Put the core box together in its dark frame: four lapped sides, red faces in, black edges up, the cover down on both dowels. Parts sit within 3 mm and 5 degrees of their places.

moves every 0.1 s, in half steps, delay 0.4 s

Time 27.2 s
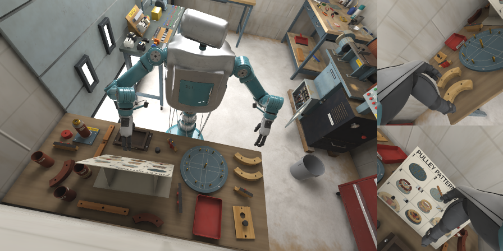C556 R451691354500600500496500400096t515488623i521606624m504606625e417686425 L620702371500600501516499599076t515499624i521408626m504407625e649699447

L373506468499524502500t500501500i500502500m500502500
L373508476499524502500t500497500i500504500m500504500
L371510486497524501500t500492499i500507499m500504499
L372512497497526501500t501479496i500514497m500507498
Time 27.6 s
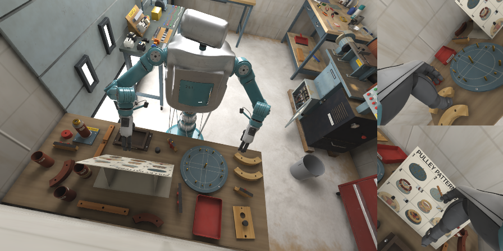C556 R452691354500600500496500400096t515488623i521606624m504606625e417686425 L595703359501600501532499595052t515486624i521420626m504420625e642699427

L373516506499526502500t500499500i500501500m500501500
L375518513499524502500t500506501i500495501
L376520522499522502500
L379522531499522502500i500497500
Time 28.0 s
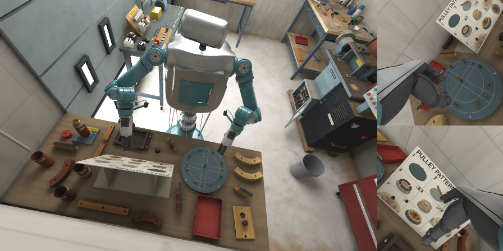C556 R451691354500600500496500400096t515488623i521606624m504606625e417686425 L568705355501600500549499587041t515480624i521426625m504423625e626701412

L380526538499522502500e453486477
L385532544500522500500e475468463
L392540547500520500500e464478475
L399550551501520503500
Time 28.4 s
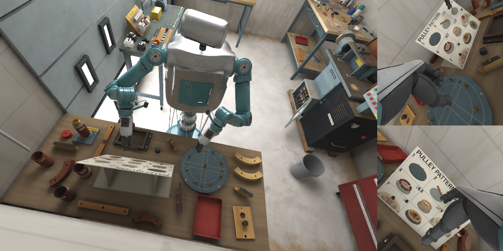C556 R451692354500600500496500400096t515488623i521606624m504606625e417686425 L540709358500600500563500577043t515482624i521424625m504424625e609703405

L405556553501518503500
L430560543499512502500
L456560527499508502500
L481550512
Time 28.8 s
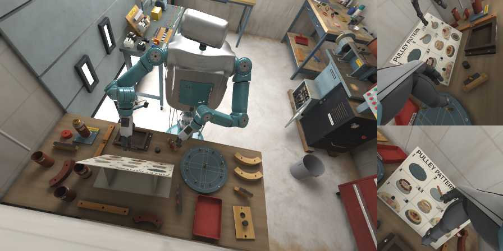C556 R452692353500600500496500400096t515488623i521606624m504606625e417686426 L516717368501600500575499566043t515482625i521424625m504424625e599699399

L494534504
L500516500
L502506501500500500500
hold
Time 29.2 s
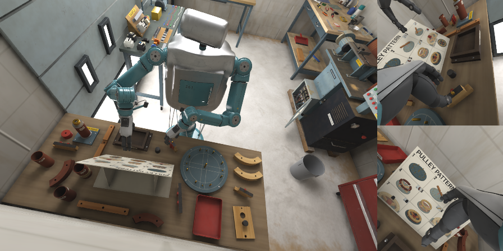C556 R451692354500600500496500400096t515488623i521606624m504606625e417686426 L502730376500600500581500559043t515482625i521424625m504424625e590703403

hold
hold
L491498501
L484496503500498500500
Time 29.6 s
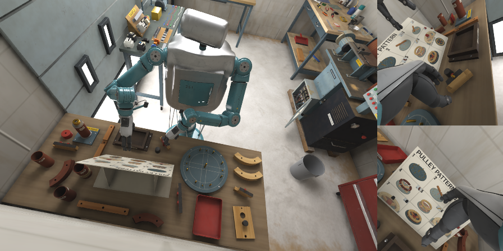C556 R451692354500600500496500400096t515488623i521606624m504606625e417686426 L502733376500600500581500559043t515482625i521424625m504424625e590705405

L484498503
L489500502
hold
hold
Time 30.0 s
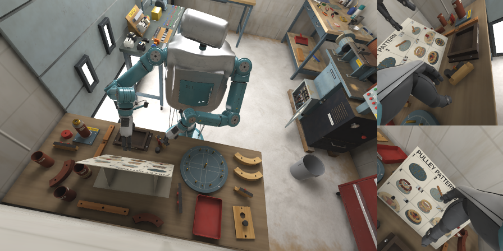C556 R452692354500600500496500400096t515488623i521606624m504606625e417686426 L501733376500600500580500559043t515482625i521424625m504424625e589705405

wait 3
L467494509500498500500e471488492
L434488519e445472481
L428492519500498500500e442466477
L444502514e457470483
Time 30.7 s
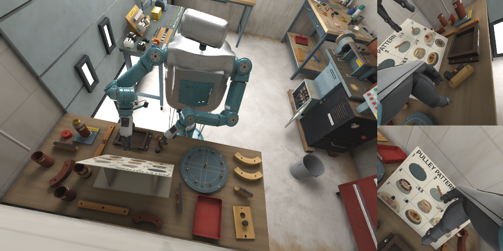C556 R451692354500600500496500400096t515488623i521606624m504606625e417686426 L499732377500600500580500560043t515482625i521424625m504424625e587704405

L464508511e472478490
L479510505e485488495
L490506503e494496498
Le499498497
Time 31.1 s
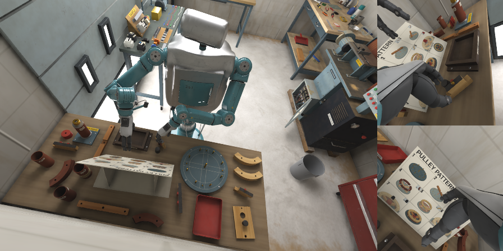C556 R451692354500600500496500400096t515488623i521606624m504606625e417686425 L488731379500600500579500561043t515482625i521424625m504424625e578700402

hold
hold
hold
L500520500t500496500i500502500m500502500e503498497
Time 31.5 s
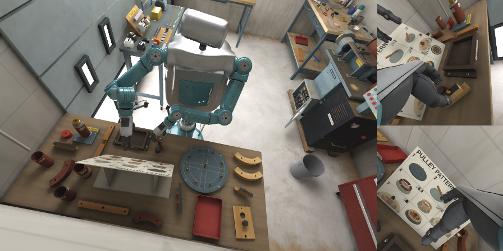C556 R451692354500600500496500400096t515488623i521606624m504606625e417686426 L483733381500600500579500561043t515482625i521424625m504424625e574697401

L501538498t500494500i500504500m500505500e507494492
L501542498500498500500i500504500e508492490
L500536500t500495500i500504500m500505500e505490491
L500526500t500495500i500504500m500505500e504496495
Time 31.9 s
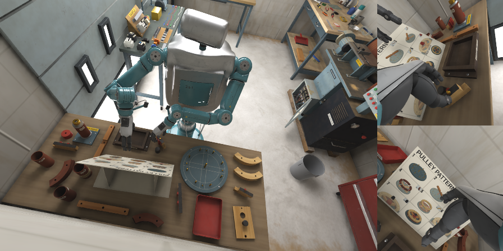C556 R451692354500600500496500400096t515488623i521606624m504606625e417686426 L483733381500600500579500561043t515482625i521424625m504424625e574696400

L500518500i500504500m500505500e502502501
L499512502t500496500i500504500m500505500
L500506500t500495500i500504500m500505500
Li500504500m500505500
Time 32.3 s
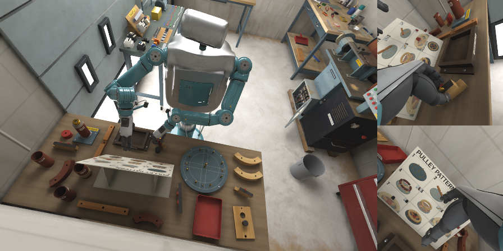C556 R451691354500600500496500400096t515488623i521606624m504606625e417686425 L483741381500600500579500562032t516476625i521429625m504430625e575695399

Lt499495500i500504500m500505500
L500500500t499499500i500499500m499500500
Lt500494498i500502499m500501499
Lt501488496i500506498m500502498
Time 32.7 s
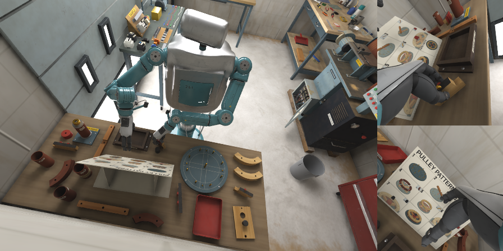C556 R451691354500600500496500400096t515488623i521606624m504606625e417686425 L483744381500600500579500562021t516471625i521433625m504436625e575695399

Lt502485495i500509497m501505498
L500494500t501487496i499509498
L500486500i499510498e500484487
L500470500e502470477
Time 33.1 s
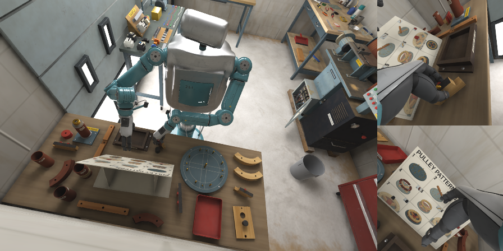C556 R451692354500600500496500400096t515488623i521606624m504606625e417686425 L483744381500600500579500562019t515469624i521434625m504437625e575695399

L500454500e500468477
L500434500e499462474
L500422500e499448468
L500434500e497450471
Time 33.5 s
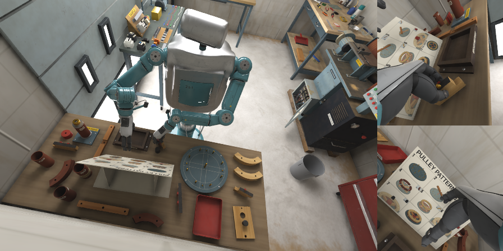C556 R451691354500600500496500400096t515488623i521606624m504606625e417686425 L483742381500600500579500562017t516468624i521434625m504438625e575694398

L500456500e499460478
L499478502e498478489
Le499492496
hold
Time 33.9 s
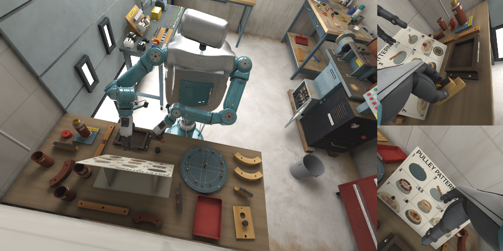C556 R451691354500600500496500400096t515488623i521606624m504606625e417686426 L483727381500600500579500562017t516468624i521434626m504438625e575685392

hold
B501496497
B506485490
L496500499 B511470480
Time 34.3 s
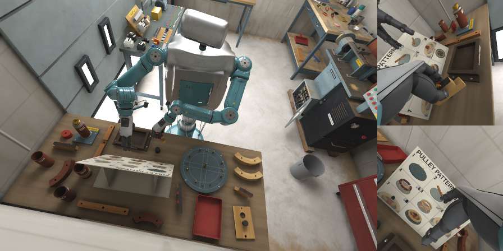C556 R451692354500600500496500400096t515488623i521606624m504606625e417686425 L483723381500600500579500562017t516468624i521434626m504438625e575680389

B515459472
B516454470
B515458472
B511468478
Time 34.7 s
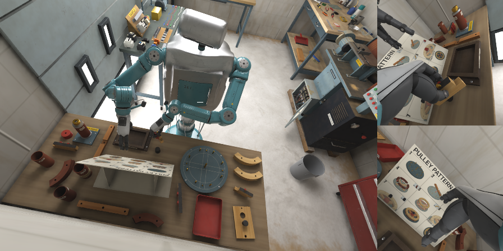C556 R446691354499600500494500400096t515488623i521606624m504606625e414686426 L477723381500600500580500560017t516468624i521434626m504438625e571680387

B506482488
hold
hold
L504498499499500502500
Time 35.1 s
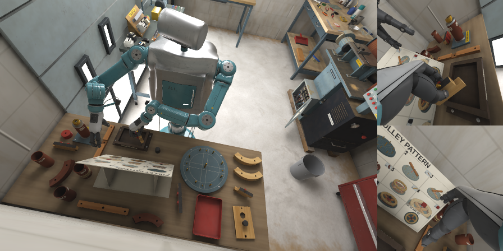C556 R415692356500600500485500401096t515488623i521606624m504606625e392686431 L449723380500600500585499553017t516468624i521434626m504438625e545680379

hold
hold
hold
L502500501
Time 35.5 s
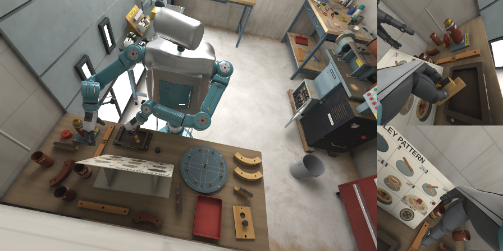C556 R412691357500600500484500401096t515488623i521606624m504606625e386686433 L446723380500600500586500552017t516468624i521434626m504438625e538680377

hold
hold
hold
L509492503497516501500t502488497i499510497
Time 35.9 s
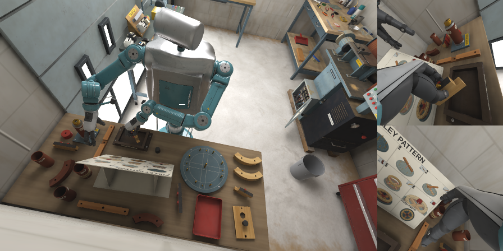C556 R412692357500600500484500401096t515488623i521606624m504606625e386686433 L446723380500600500586500552017t516468624i521434626m504438625e539680377

L520486505495536502500
L530488506492554506500
L535494508493566508500
L539504510492570510500
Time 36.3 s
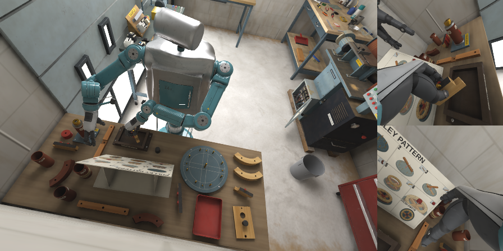C556 R411692357500600500484500401096t515488623i521606624m504606625e386686433 L446723380500600500586500552017t516468624i521434626m504438625e539680377

L535516508494566511500
L521536505496540505500e529498495
L506552500499514502500
L499546502
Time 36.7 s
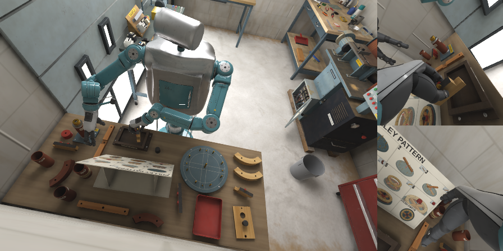C556 R411692357500600500484500401096t515488623i521606624m504606625e386686433 L452721382494600495599507510017t516468624i521435625m504438625e549677373

L500528500
L502512501
hold
L500500500
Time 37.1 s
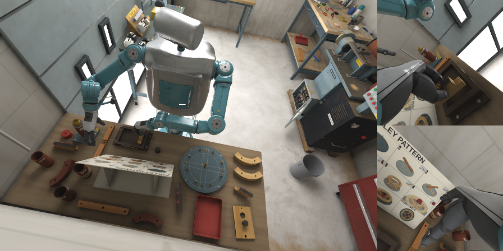C556 R411692357500600500484500401096t515488623i521606624m504606625e386686433 L456729383489599495598511485017t516468624i521435625m504439625e556678372

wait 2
L496506499499502497500
L494510500498504493500
L496514501499504496500
L498514499
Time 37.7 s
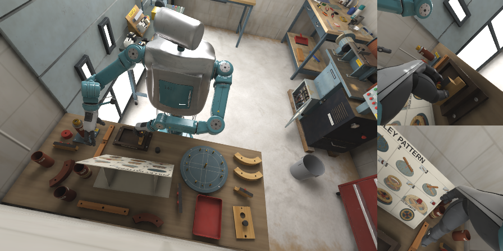C556 R411692357500600500484500401096t515488623i521606624m504606625e386686433 L456732383489599495598511485017t516468624i521435625m504439625e556680373

L502510505
L502508507
L501512503503500497500
L499516496508500494500t501488496m500502499
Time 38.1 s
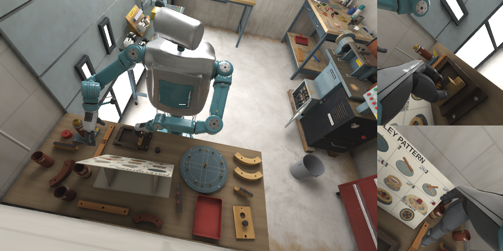C556 R411692357500600500484500401096t515488623i521606624m504606625e386686433 L455734383491599495598508483017t516468624i521435625m504438625e554680373

L500518494511500493500
L500518494509500493500
L499514496505498493500
L499510497
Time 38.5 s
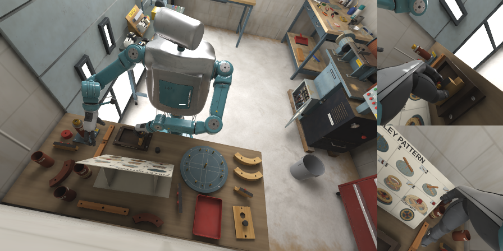C556 R411692357500600500484500401096t515488623i521606624m504606625e386686433 L455736384492600496598507483017t516468624i521435625m504438625e554681374

L501506498501500498500
hold
hold
Rt500502501i500498501m500497500 L500502500t500491498i499508498
